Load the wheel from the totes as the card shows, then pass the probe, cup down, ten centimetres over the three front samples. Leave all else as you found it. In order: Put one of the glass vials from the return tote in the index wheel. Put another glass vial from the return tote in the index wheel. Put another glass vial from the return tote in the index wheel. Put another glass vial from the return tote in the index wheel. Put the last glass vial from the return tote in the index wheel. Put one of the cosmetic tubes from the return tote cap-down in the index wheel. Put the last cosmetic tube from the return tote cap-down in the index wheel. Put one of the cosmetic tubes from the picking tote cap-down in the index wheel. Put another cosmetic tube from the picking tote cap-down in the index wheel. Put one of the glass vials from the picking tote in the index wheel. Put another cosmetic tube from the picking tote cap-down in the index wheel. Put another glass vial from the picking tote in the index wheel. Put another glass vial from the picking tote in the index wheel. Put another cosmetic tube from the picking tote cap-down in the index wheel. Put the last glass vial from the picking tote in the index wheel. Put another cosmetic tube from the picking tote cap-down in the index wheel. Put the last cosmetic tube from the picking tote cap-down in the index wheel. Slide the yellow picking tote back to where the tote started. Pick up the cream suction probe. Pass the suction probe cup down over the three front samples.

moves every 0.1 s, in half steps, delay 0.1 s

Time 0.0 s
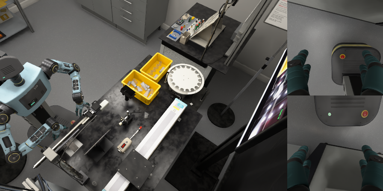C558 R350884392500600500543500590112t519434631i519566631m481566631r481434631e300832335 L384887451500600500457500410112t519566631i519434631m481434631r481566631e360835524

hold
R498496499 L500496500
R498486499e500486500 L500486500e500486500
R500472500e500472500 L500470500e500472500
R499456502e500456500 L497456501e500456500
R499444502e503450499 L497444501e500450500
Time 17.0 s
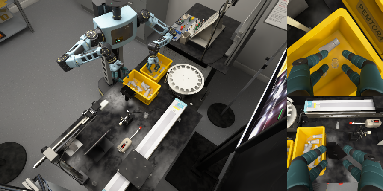C558 R478759447545582465439500421036t519474631i519526631m481526631r481474631e383745466 L535809510508597475404500472029t519522631i519478631m481477631r481523631e571777586

L500442500
L502464501
hold
hold
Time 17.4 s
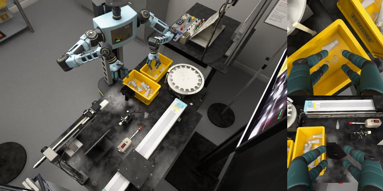C558 R478759447545582465439500421036t519474631i519526631m481526631r481474631e383745466 L535799510508597475404500472029t519522631i519478631m481477631r481523631e572773582

hold
L497516505
L496534507
L496544507
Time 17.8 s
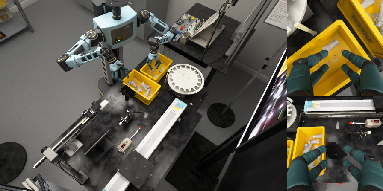C558 R478759447545582465439500421036t519474631i519526631m481526631r481474631e383745466 L535801510508597475404500472029t519522631i519478631m481477631r481523631e572774583

L499544506
L498544504
L499546502
L499546502
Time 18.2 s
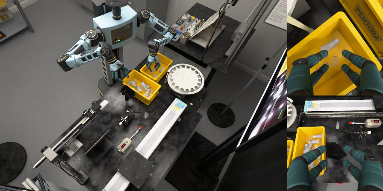C558 R478759448545582465439500421036t519474631i519526631m481526631r481474631e383745466 L535808511508597476404500472029t519522631i519478631m481477631r481523631e571776585

L501542503
L501526503
hold
hold
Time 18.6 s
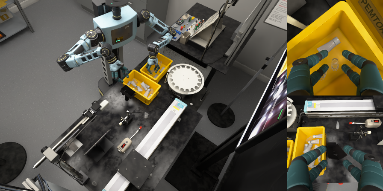C558 R478759448545582465439500421036t519474631i519526631m481526631r481474631e383745466 L535814511508597475404500472029t519522631i519478631m481477631r481523631e570778588

Lt500495500i500504500m500505500r500496500
L499500502
Lt500495500i500504500m500505500r500496500
Lt500495500i500504500m500505500r500496500
Lt500495500i500504500m500505500r500496500
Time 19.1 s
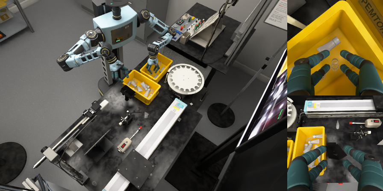C558 R478759447545582465439500421036t519474631i519526631m481526631r481474631e383745466 L535814511508597475404500472021t519518631i519481631m481481631r481519631e570778588

Lt500495500i500504500m500505500r500496500
Lt500495500i500504500m500505500r500496500
Lt500495500i500504500m500505500r500496500
Lt500495500i500504500m500505500r500496500
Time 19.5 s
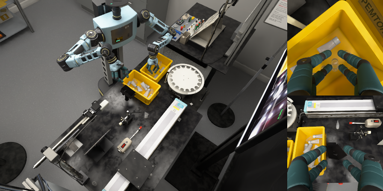C558 R478759447545582465439500421036t519474631i519526631m481526631r481474631e383745466 L535814511508597475404500472010t519512631i519485631m481487631r481515631e570778588

Lt500495500i500504500m500502500r500496500
Lt500495500i500504500m500499500r500501500
Li500504500r500501500
Li500504500
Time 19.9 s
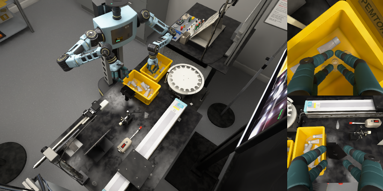C558 R478759448545582465439500421036t519474631i519526631m481526631r481474631e383745466 L535814511508597475404500472000t519506631i519490631m481489631r481513631e570778588

Li500505500
Li500503500m500501500r500499500
Lt500496498i500505498m500506498r500494498
hold
Lt500495498i500505497
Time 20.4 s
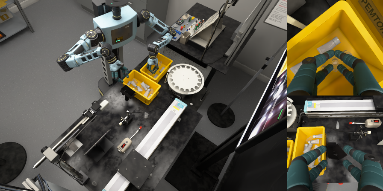C558 R478759448545582465439500421036t519474631i519526631m481526631r481474631e383745466 L535814511508597475404500472000t519505631i519492632m481489631r481512631e570778588

hold
Lt500496499
Lt500499499i500503498m500499500r500501500
Lt500508500i500496500m500493501r500506501
Lt500516500i500488500m500487501r500512501
Lt500517500i500486500m500486501r500513501
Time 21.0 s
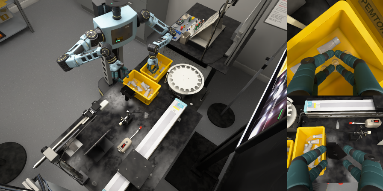C558 R478759447545582465439500421036t519474631i519526631m481526631r481474631e383745466 L535814511508597475404500472001t519508631i519490631m481490630r481511630e570778588

Li500489500r500510501
hold
hold
Lr500501500
L499488502
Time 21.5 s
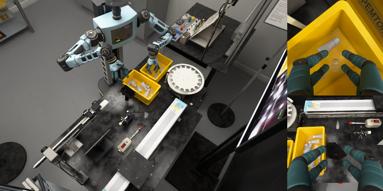C558 R478759448545582465439500421036t519474631i519526631m481526631r481474631e383745466 L535814511508597475404500472029t519522631i519478631m481478631r481522631e570778588

L499470502
L499448502
L499432502
L499428502
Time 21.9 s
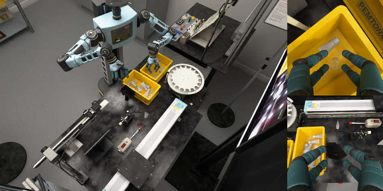C558 R478759447545582465439500421036t519474631i519526631m481526631r481474631e383745466 L535810511508597475404500472029t519522631i519477631m481478631r481523631e571777587

L499436502e509476478
L501456503
L501476503
hold
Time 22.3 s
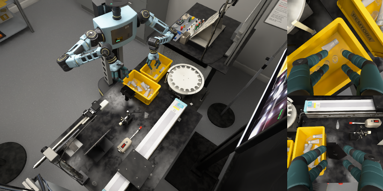C558 R478759447545582465439500421036t519474631i519526631m481526631r481474631e383745466 L535799511508597475404500472029t519522631i519477631m481478631r481523631e572774583

hold
hold
L511500519500492500500
L524500537500482500500
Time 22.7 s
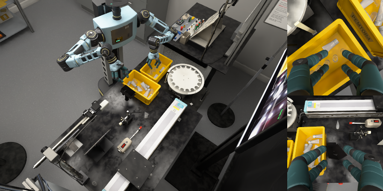C558 R478759447545582465439500421036t519474631i519526631m481526631r481474631e383745466 L535798511508597475404500472029t519522631i519477631m481478631r481523631e572773582

L542504559500472500500
L552508571500466500500
L548526569500468500500
L537542555500476500500
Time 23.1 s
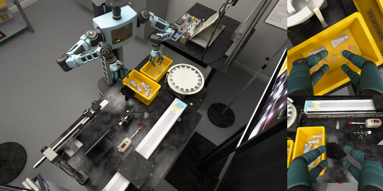C558 R478759448545582465439500421036t519474631i519526631m481526631r481474631e383745466 L542799521511597477410500456029t519522631i519477631m481478631r481523631e574772592

L523556534500486500500
L512562517501492498500
L503560508
L501550503
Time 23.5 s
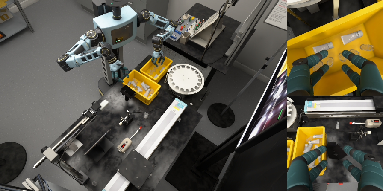C558 R478759448545582465439500421036t519474631i519526631m481526631r481474631e383745466 L547809526514596478414500448029t519522631i519477631m481478631r481523631e574772604

L499532502500500500500
hold
hold
Lt500495500i500505500m500504500r500497501
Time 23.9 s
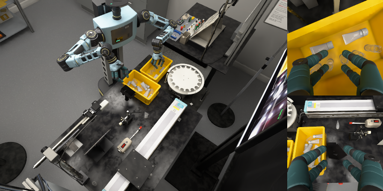C558 R478759448545582465439500421036t519474631i519526631m481526631r481474631e383745466 L546814526514597478415500448029t519522631i519477631m481478631r481522630e573774606

hold
Lt500495500i500505500r500497501
Lt500495500i500505500m500504500r500496500
Lt500495500i500505500m500504500r500496500
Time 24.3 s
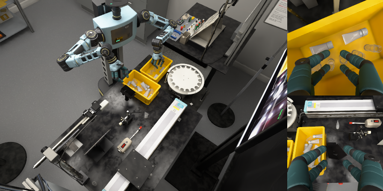C558 R478759448545582465439500421036t519474631i519526631m481526631r481474631e383745466 L546814526513597478415500448019t519517631i519482631m481481631r481518630e573774606

Lt500495500i500505500m500504500r500497501
Lt500495500i500505500m500504500r500498501
Lt500495500i500505500m500504500r500498501
Lt500495500i500505500m500504500r500498501
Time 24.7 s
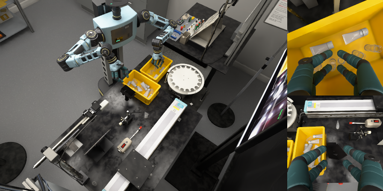C558 R478759448545582465439500421036t519474631i519526631m481526631r481474631e383745466 L547814526514597478415500448007t519511631i519488631m481486631r481512630e573774606

L499502502t500495500i500505500m500504500
Lt500495500i500505500m500499501r500499502
Li500505500r500499502
Lr500498502
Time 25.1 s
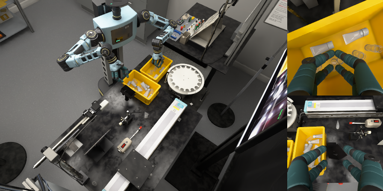C558 R478759448545582465439500421036t519474631i519526631m481526631r481474631e383745466 L547814527514597478415500448000t519506631i519492631m481489631r481508630e573774606

Lr500498501
Lt500496498i500505497m500503499r500499499
Lt500495498i500507497m500505499r500498499
hold
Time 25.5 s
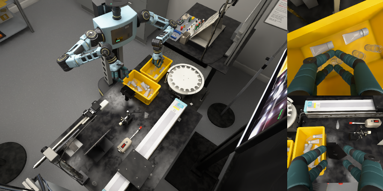C558 R478759448545582465439500421036t519474631i519526631m481526631r481474631e383745466 L547814526514597478415500448000t519505631i519493632m481489630r481505630e573774606

Lt500495498r500498499
Lr500498499
Lt500501499i500501498m500500499r500503500
Lt500511500i500491499m500493500r500511501
Lt500517500i500485500m500488501r500516501
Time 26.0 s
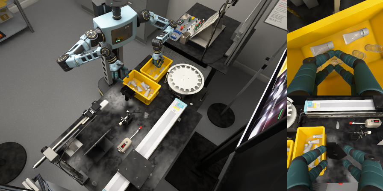C558 R478759448545582465439500421036t519474631i519526631m481526631r481474631e383745466 L547814527514597478415501448000t519506631i519492631m481490630r481506630e573774606

Li500486500m500487501r500517501
Lm500489501
Lm500491501r500505500
Li500498500
